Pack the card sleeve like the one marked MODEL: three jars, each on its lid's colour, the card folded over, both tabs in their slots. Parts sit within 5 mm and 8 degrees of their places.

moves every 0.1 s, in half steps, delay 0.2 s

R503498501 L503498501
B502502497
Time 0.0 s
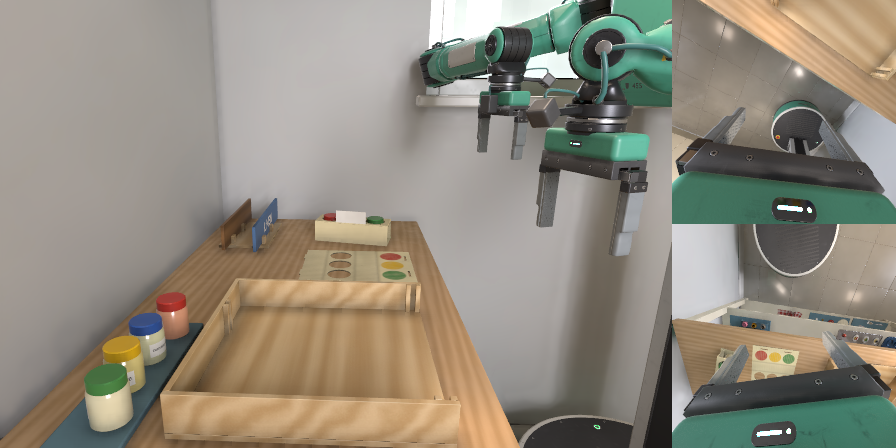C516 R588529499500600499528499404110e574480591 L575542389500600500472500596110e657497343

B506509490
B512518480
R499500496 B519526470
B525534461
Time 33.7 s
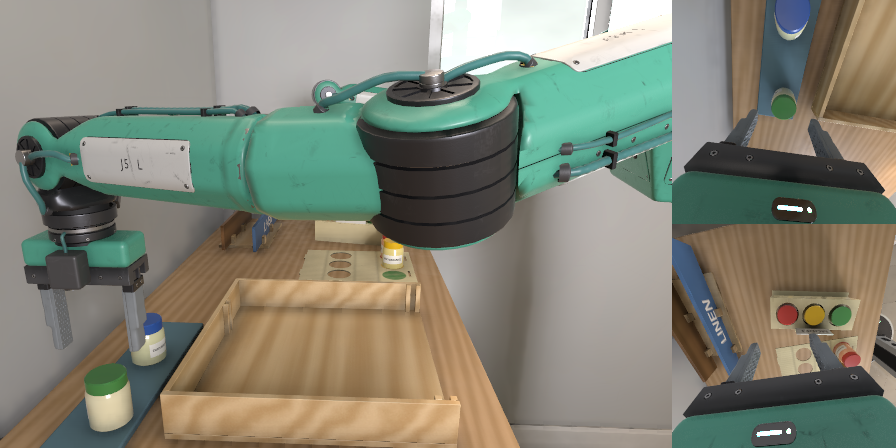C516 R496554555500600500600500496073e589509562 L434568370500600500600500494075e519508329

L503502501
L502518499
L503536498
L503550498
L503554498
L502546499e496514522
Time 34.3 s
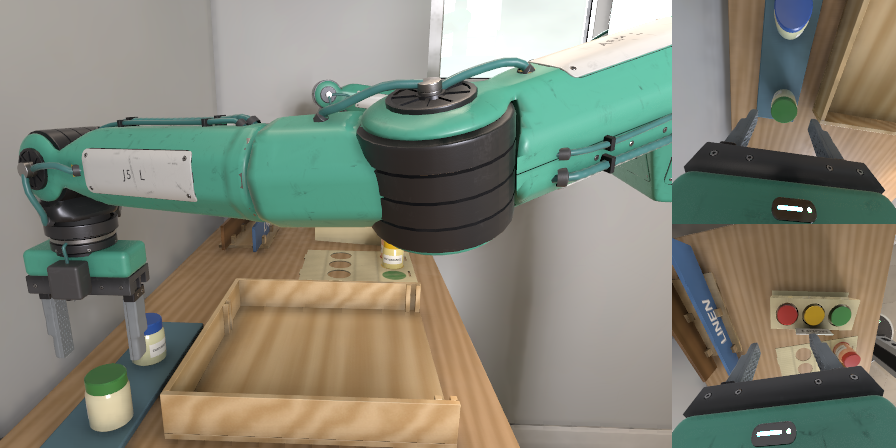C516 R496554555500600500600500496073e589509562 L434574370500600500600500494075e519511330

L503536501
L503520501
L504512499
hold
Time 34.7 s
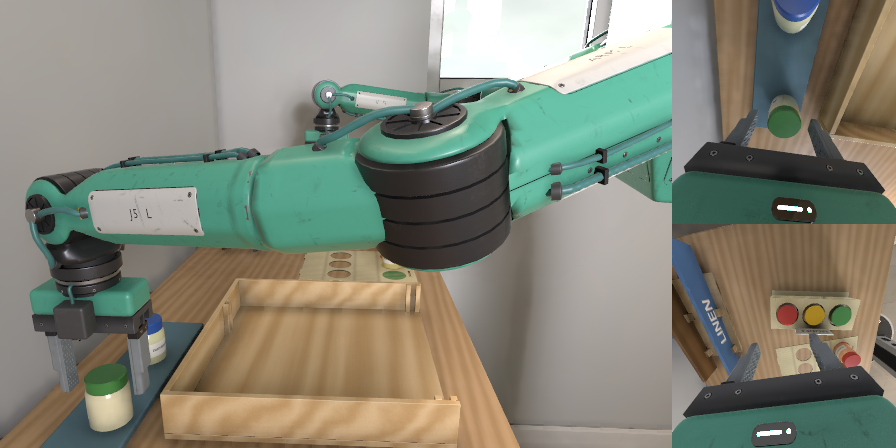C516 R496554555500600500600500496073e589509562 L434583370500600500600500494075e519514332

hold
L502498499500500500463
hold
hold
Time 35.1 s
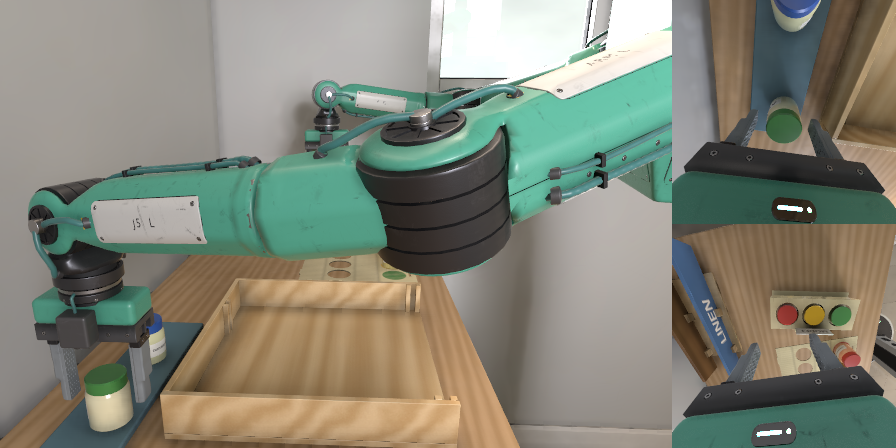C516 R496554555500600500600500496073e589509562 L434584370500600500600500494075e519514332

hold
hold
hold
L503492501
L504466499
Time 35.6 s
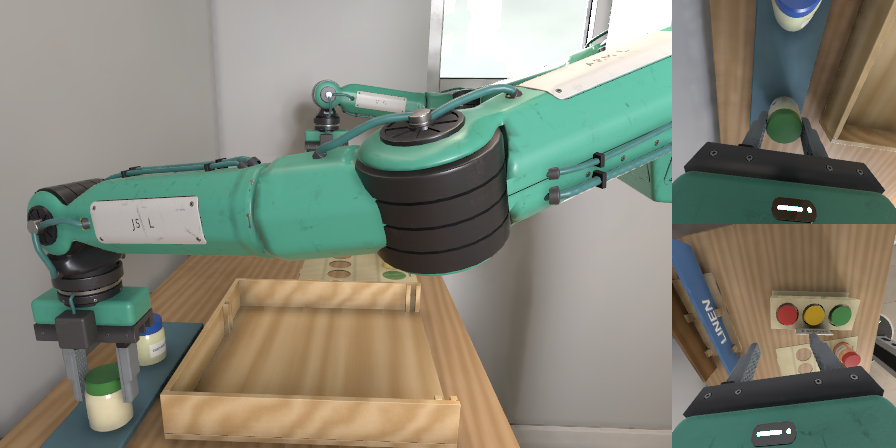C516 R496554555500600500600500496073e589509562 L434585370500600500600500494047e519514332

L506436501
L511410509
L521402524
L540418545e497474488
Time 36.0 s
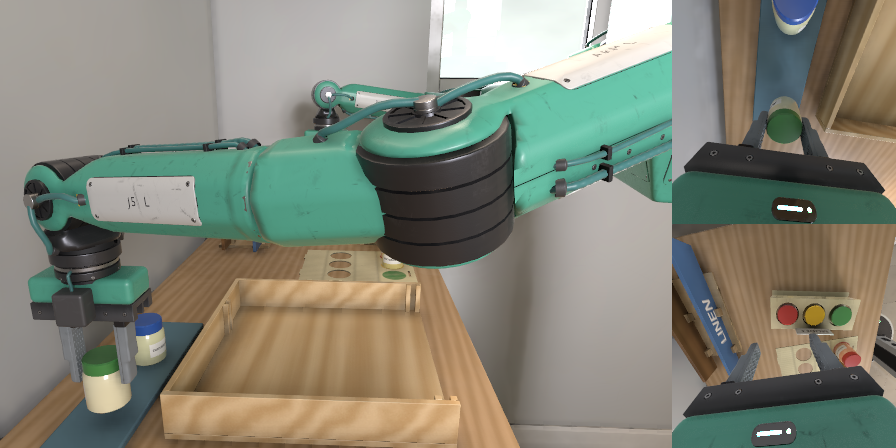C516 R496554555500600500600500496073e589509562 L434576370500600500600500494047e519512330

L558444565e501486490
L567470578
L571488585
L574498585
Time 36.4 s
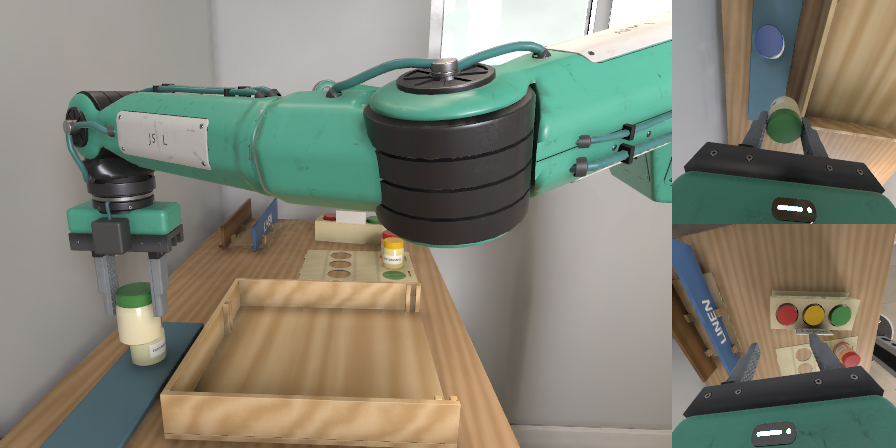C516 R496554555500600500600500496073e589509562 L445561383500600500600500494047e520507325

L574498585
L574500585
L573498584e489510534
L572498582499500498500
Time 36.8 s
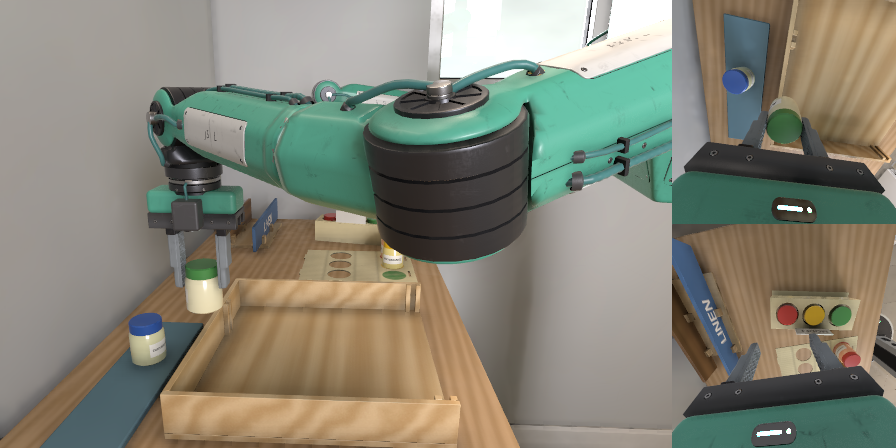C516 R496554555500600500600500496073e589509562 L460561401500600500600500494047e520511328

L571498585
L571498585
L572498582
L573498581
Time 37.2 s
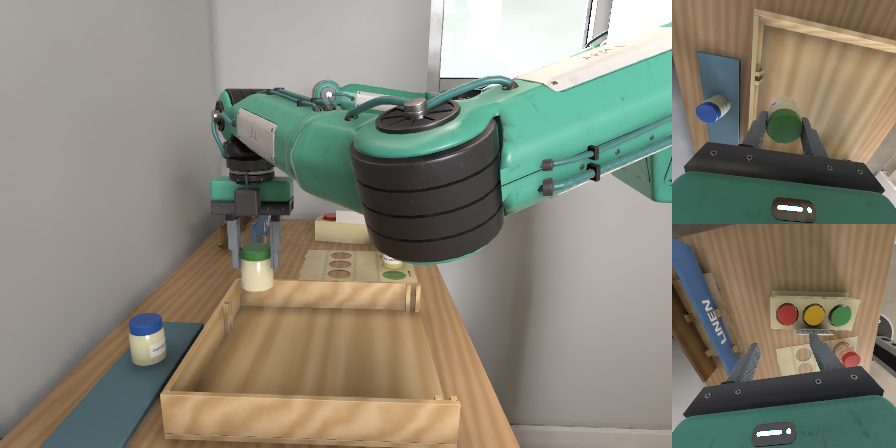C516 R496554555500600500600500496073e589509562 L473561417500600500600500494047e518512333

L573498584
L572498582e490510564
L572498582
L570498583
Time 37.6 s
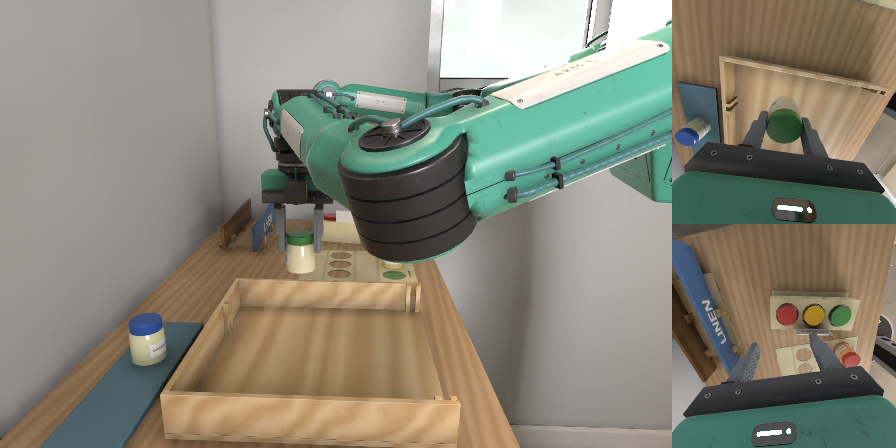C516 R496554555500600500600500496073e589509562 L489561435500600500600500494047e516516344

L572498582
L572498582
L572498582
L572498582
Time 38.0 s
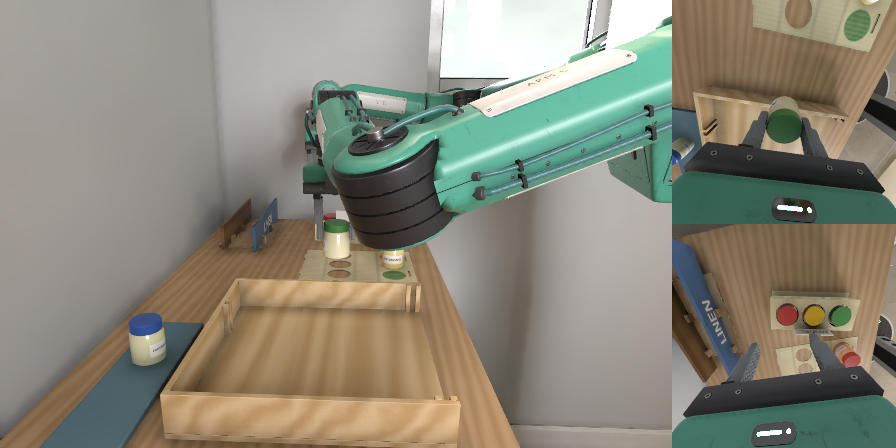C516 R496554555500600500600500496073e589509562 L506561455500600500600500494047e516520363

L571498580
L571498580
L571498580
L571504580e522500586
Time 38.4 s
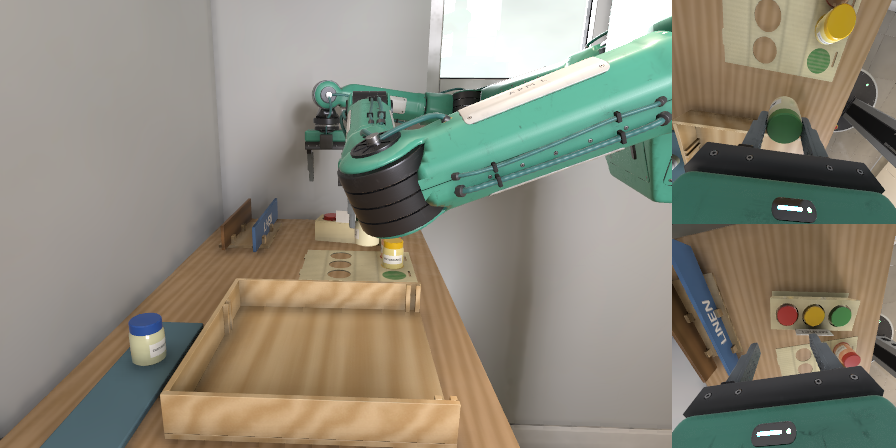C516 R496554555500600500600500496073e589509562 L521561473500600500600500494047e518522381

L566514574
L545532549
L523542523
L508530504
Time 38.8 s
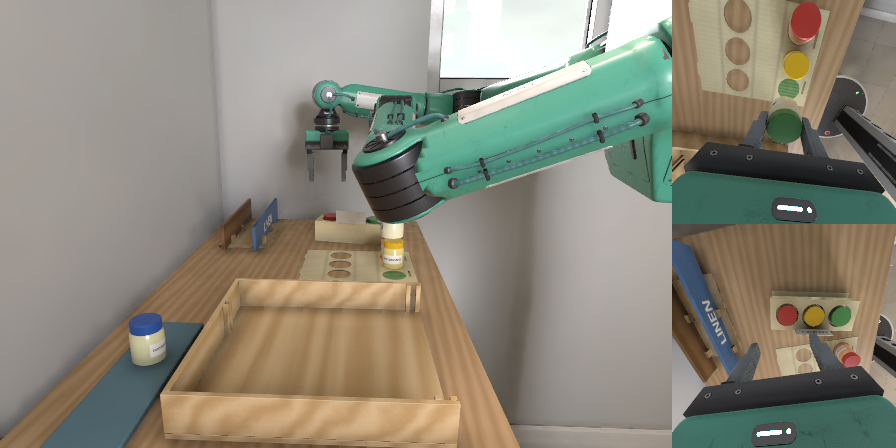C516 R496554555500600500600500496073e588509562 L534565489500600499600500494047e523523397

hold
hold
hold
hold
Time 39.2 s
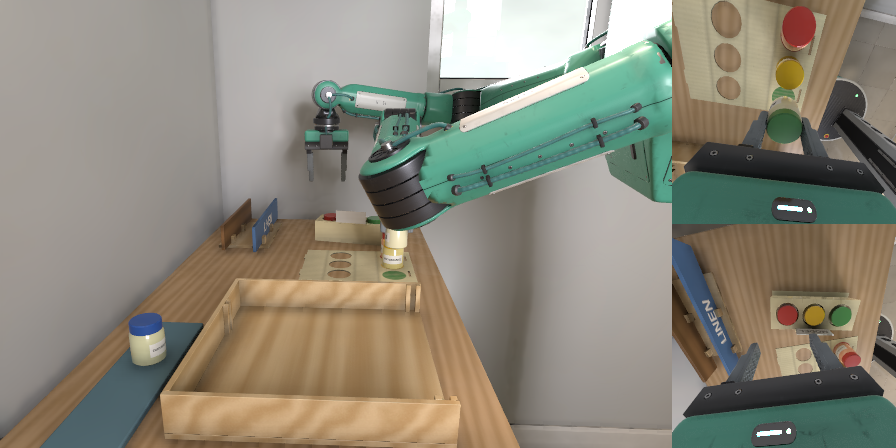C516 R496554555500600500600500496073e588509562 L535569490500600500600500494047e524525397

hold
L499498496
L500496493
L501496494
hold
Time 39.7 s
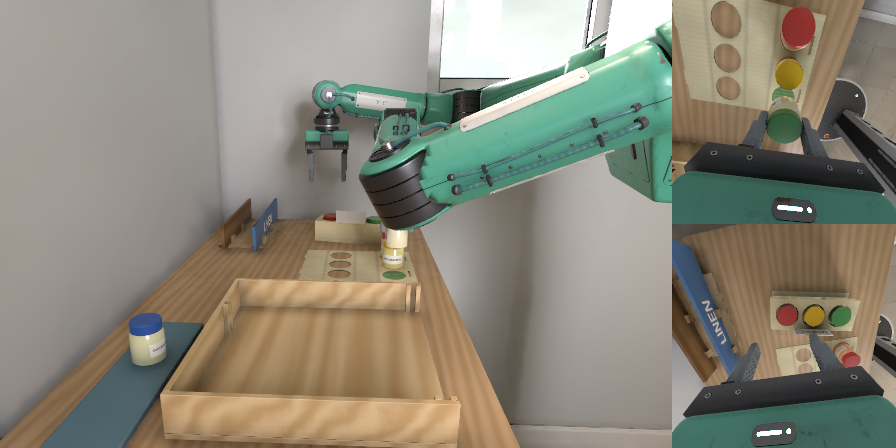C516 R496554555500600500600500496073e588509562 L534569490500600500600500494047e524525397

hold
L499520496
L500542493
L500556493
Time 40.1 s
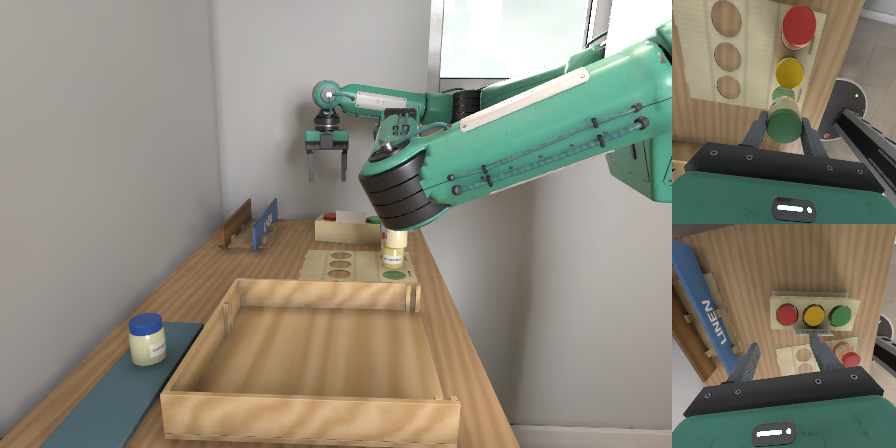C516 R496554555500600500600500496073e588509562 L534569490500600500600500494047e524525397

L502556496
L502546496
L501532497
L501520497
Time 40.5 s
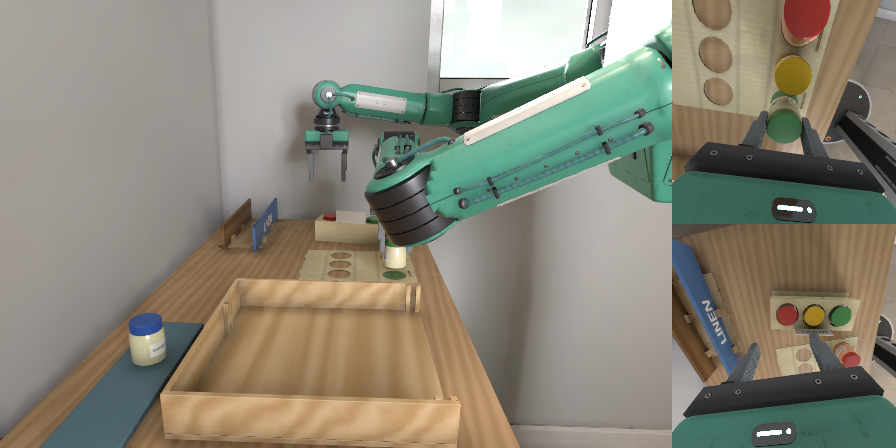C516 R496554555500600500600500496073e588509562 L534582489501600500600499494047e527531395

L503514498
hold
L501500497500500500528
hold
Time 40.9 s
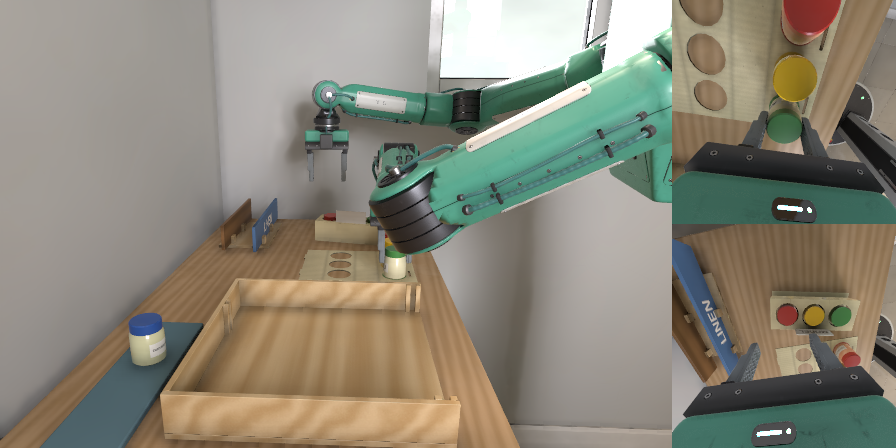C516 R496554555500600500600500496073e588509562 L534586489500600500600500494047e528533395

L501500497
hold
hold
hold
L502468499
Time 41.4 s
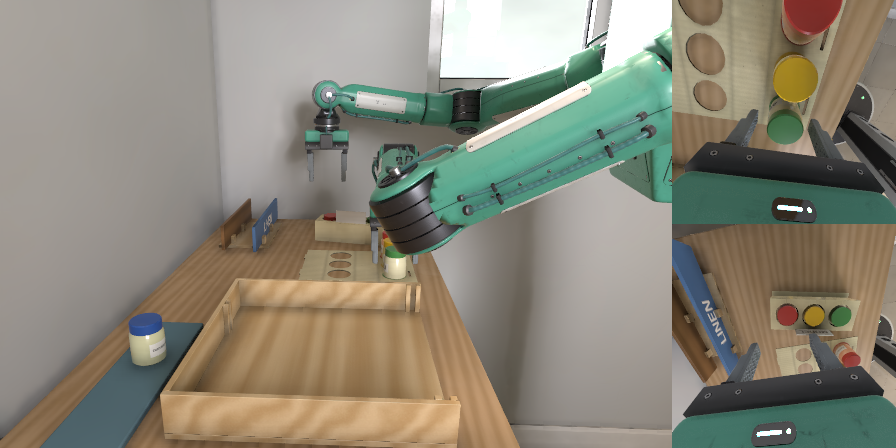C516 R496554555500600500600500496073e588509562 L534586489501600500600499494075e528533395

L502440499
L507422500
L514424500501498502503e486466512
L516444502502490503500
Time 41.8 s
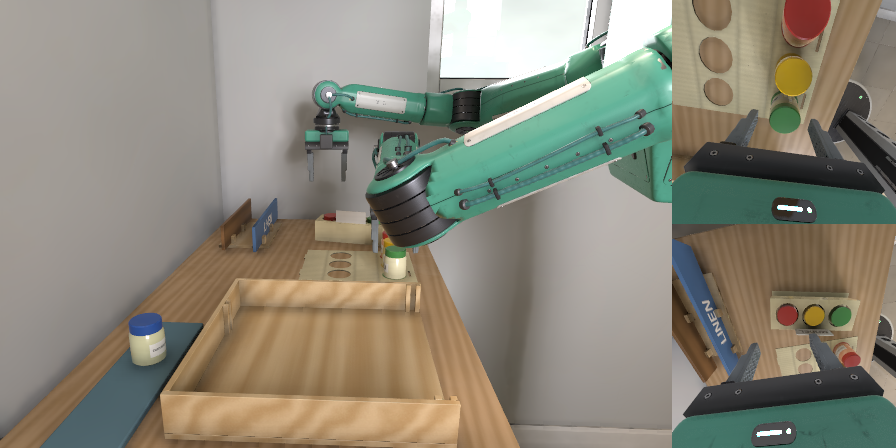C516 R496554555500600500600500496073e588509562 L535576489501600500600499494075e526529396

L514470503503482505503
L514486503507474507500
L514492503511468509503
L514492503511466509500
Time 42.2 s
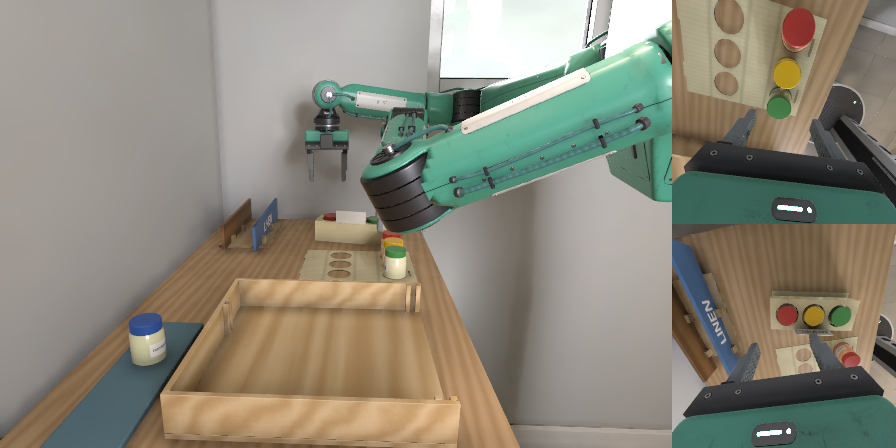C516 R496554555500600500600500496073e588509562 L537568490497600502600503504080e525526397

L514492503511464509503
L515494504509464511500
L518498505509466511503
L518498505509466511500
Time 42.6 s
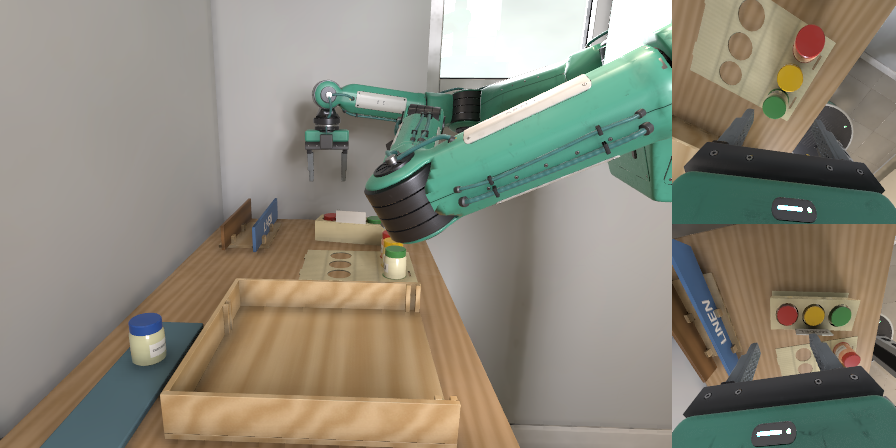C516 R496554555500600500600500496073e588509562 L540567491488599509594509533086e527530396

L519498504511466509503
L519498504511466509500
L518498502511466509503
L518498502509466511500
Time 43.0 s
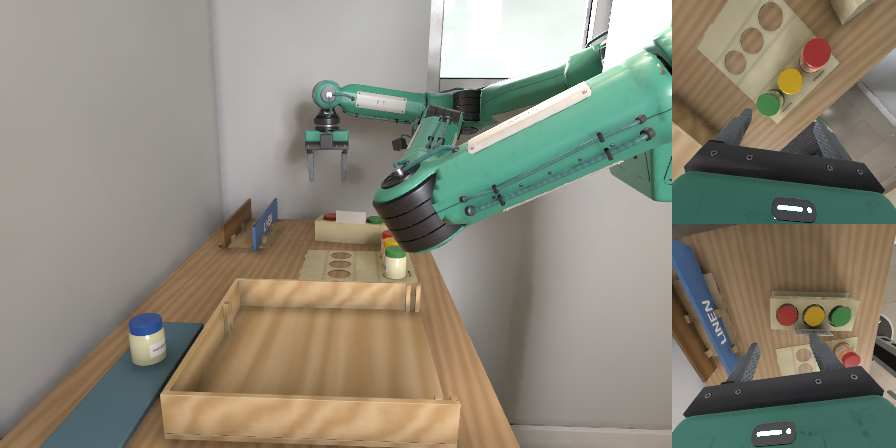C516 R496554555500600500600500496073e588509562 L544567493478597512582511557092e530534398

R502498492 L521498503509466511503
R499506469 L521498503509466511500
R496514440 L518498502511466509503
R492520416 L518498502511466509500e518510519
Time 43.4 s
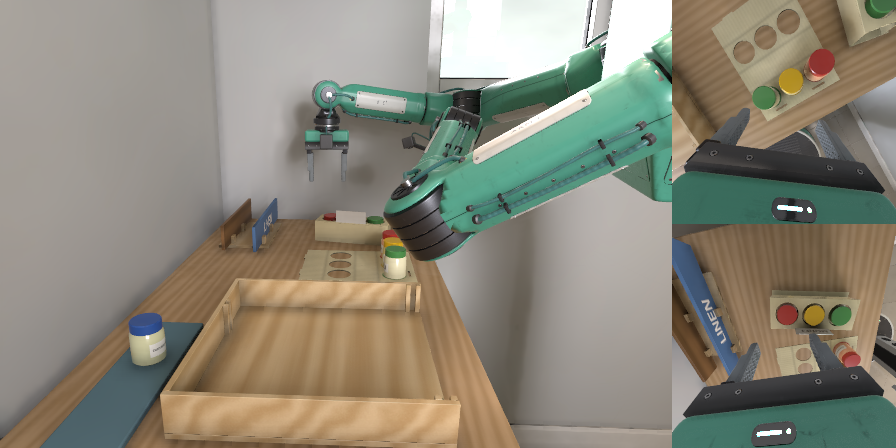C516 R496554554500600500600500496073e588509562 L547567494469594513566512574098e533537401

R490522403 L519498499509466511503e509496520
R490524399 L518498502509466511500e497478524
R490526399501500502500 L516498502511466509503e489466527
R491528397 L514500500511464509500e489462527
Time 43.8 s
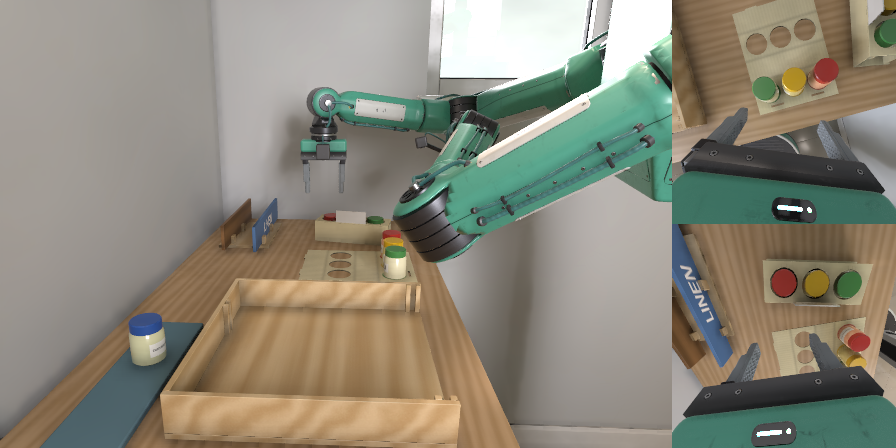C516 R494559536500600500600500496073e585513558 L551566495459591511544509589104e537539405

R490526399 L513502501511464509503e491462530
R492536406500498500500 L510502501511466509500e493462529
R493552418 L509506499509468511500e495464528
R495566443 L503520501507478510500e495468521
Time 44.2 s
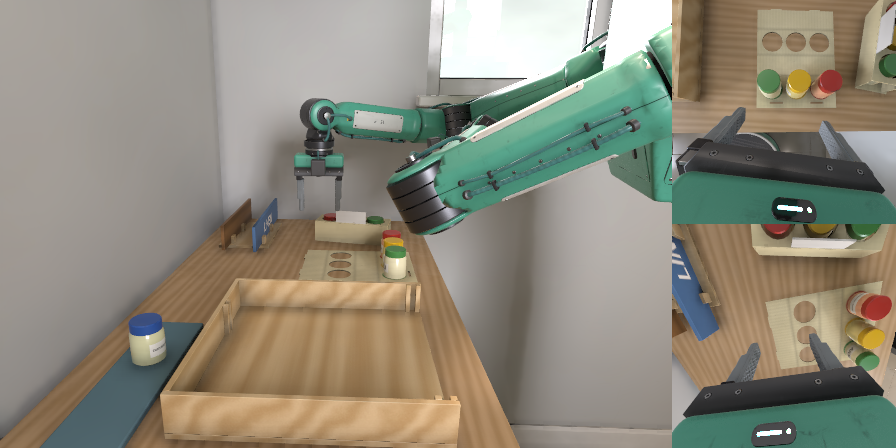C516 R491565515500600500600500496073e579518550 L554567495451587506519504598110e535531411

R498574465 L496536501503492508500e499488510
R501570483 L484544501502498506500e502506496
R502556492 L480546499502500506500e502512492
R502532496 L486530497
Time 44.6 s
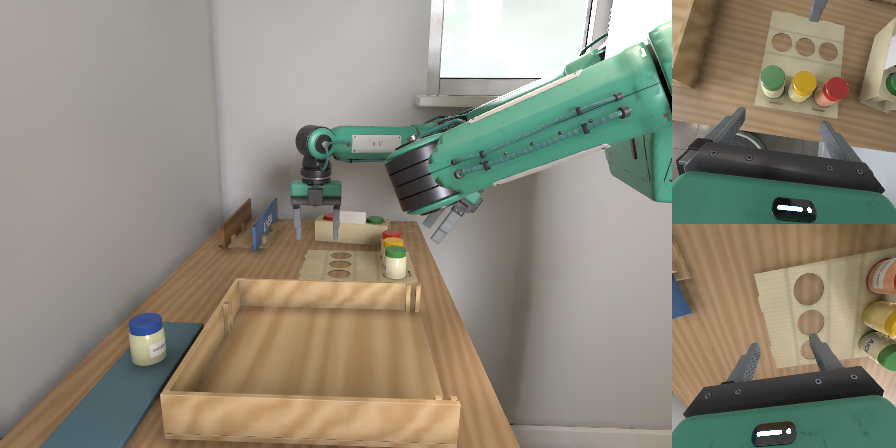C516 R490580505500600500600500496073e576525542 L553573496444583503506501600110e534526415

hold
L502498499
hold
L499500498499500503500
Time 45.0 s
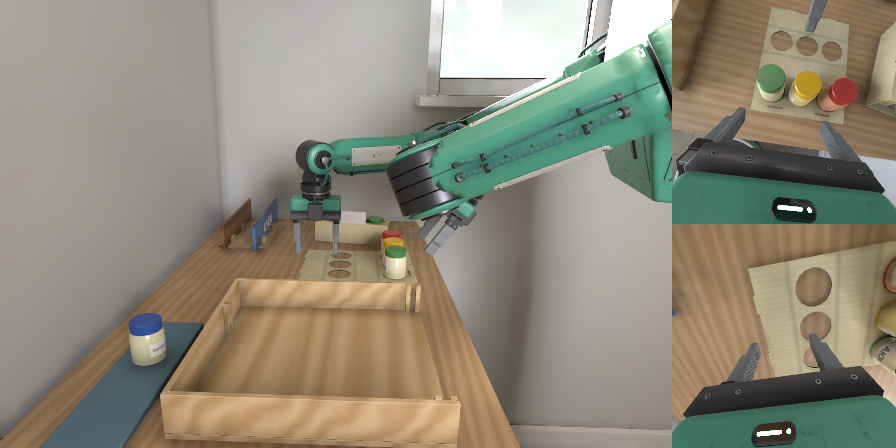C516 R490586504500600500600500496073e576528540 L551578496443582503506500600110e535527414

L493512500501500512500
R502500499 L484526501501498523500
R502512503500502500500 L479532502501498531500
R503526505 L477532501503500529500
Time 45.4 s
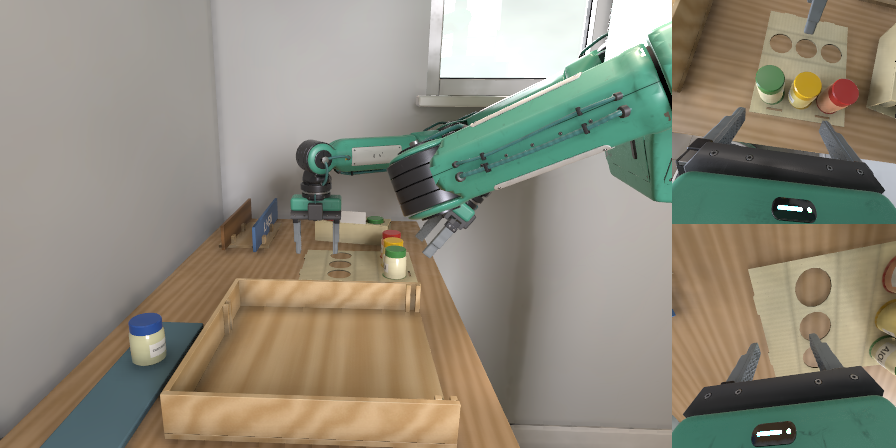C516 R490586504500600500600500496073e576528540 L549581497436577503505501600110e536528416

R502530503500502500500 L472534502502500518500
R502526499 L470534498
R501520497 L479528497e501504497
R501514497 L493520497
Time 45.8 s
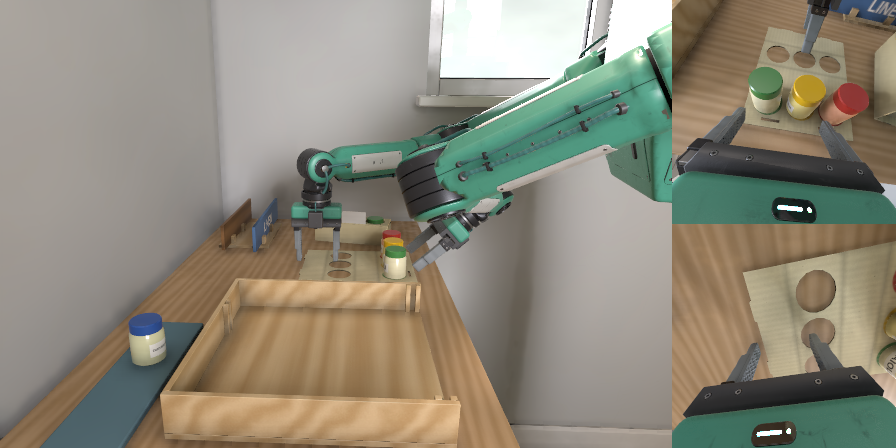C516 R490592506500600500600500495073e577530539 L543589497426567503504500600110e538530417

R502508499 L502520499
R503504498 L503522498
L502520496
hold
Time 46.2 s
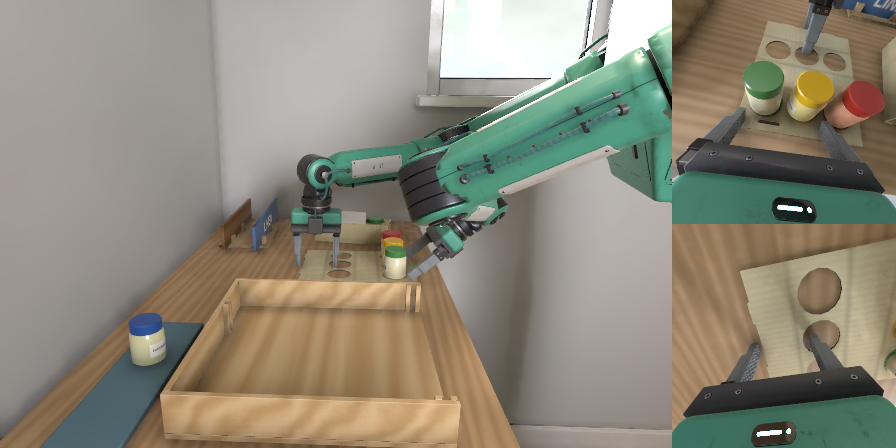C516 R490594505500600500600500495074e577531539 L542592498425566504504499600110e539530417

hold
R502504499500500500493
hold
R500504500502500499493
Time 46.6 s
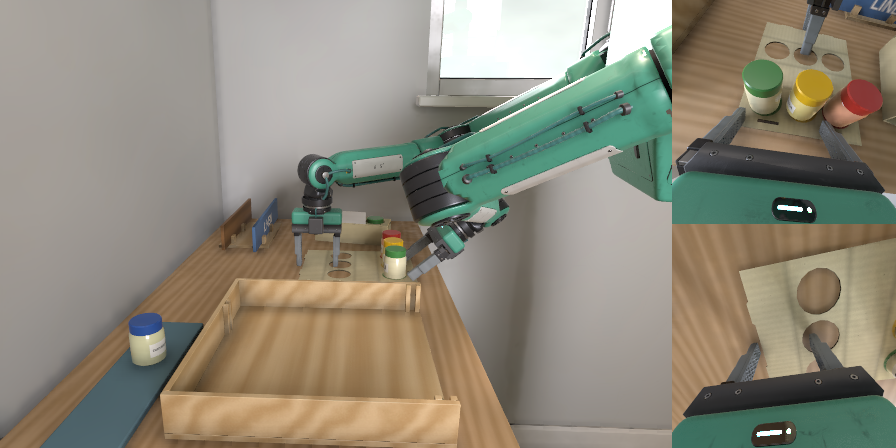C516 R491594505500600500600500495069e577531539 L542592498424565505505499600110e539531417

R499504498
R503504498500500500493
hold
R503504498499500498493
